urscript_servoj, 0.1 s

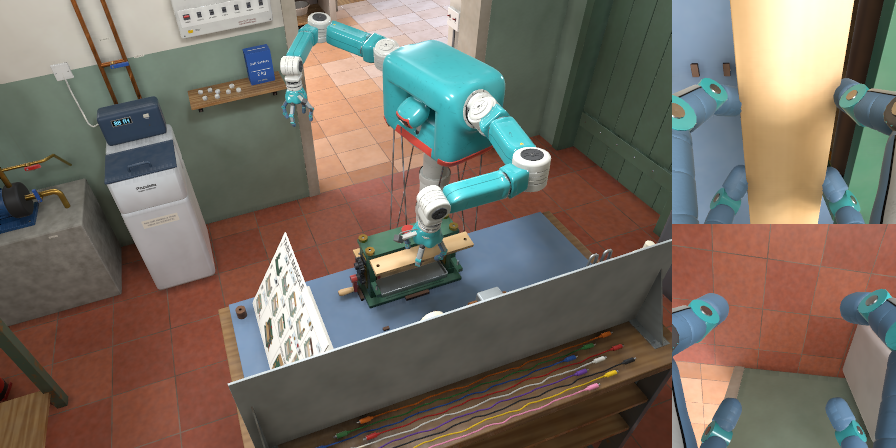R joints 78 85 -74 115 100 -83 95, 402 -363 261, 1 1 -100, 66 -75 0, 86, tips 0 -50 123, 50 0 123, 0 50 123, -50 0 123. L joints 55 86 -52 86 -76 88 -42, 438 495 245, -2 -17 -98, 58 -81 13, 68, tips 0 43 123, 37 0 122, 0 -38 122, -41 0 123. Torso joints 567. Base. Camera 1076 1286 1292, -32 -67 -67, -87 49 -8
servoj([1.3590, 1.4908, -1.2908, 2.0076, 1.7393, -1.4449, 1.6583]) # right
rq_move(81) # right
set_thumb([0.000, -0.050, 0.123]) # right
set_index([0.050, 0.000, 0.123]) # right
set_middle([0.000, 0.050, 0.123]) # right
set_ring([-0.050, 0.000, 0.123]) # right
servoj([0.9553, 1.5015, -0.9146, 1.4990, -1.3199, 1.5428, -0.7357]) # left
rq_move(117) # left
set_thumb([0.000, 0.043, 0.123]) # left
set_index([0.037, 0.000, 0.122]) # left
set_middle([0.000, -0.038, 0.122]) # left
set_ring([-0.041, 0.000, 0.123]) # left
set_torso([0.567])
set_base([0.000, 0.000, 0.0000])

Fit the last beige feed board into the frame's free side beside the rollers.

servoj([1.3574, 1.5005, -1.2894, 2.0187, 1.7402, -1.4413, 1.6593]) # right
set_thumb([0.000, -0.050, 0.122]) # right
set_index([0.050, 0.000, 0.124]) # right
set_middle([0.000, 0.050, 0.124]) # right
servoj([0.8883, 1.4997, -0.9280, 1.5344, -1.3390, 1.4628, -0.7307]) # left
rq_move(147) # left
set_thumb([0.000, 0.015, 0.115]) # left
set_index([-0.002, -0.004, 0.103]) # left
set_middle([-0.003, 0.004, 0.102]) # left
set_ring([0.003, -0.004, 0.103]) # left
set_base([0.001, 0.001, -0.0030])
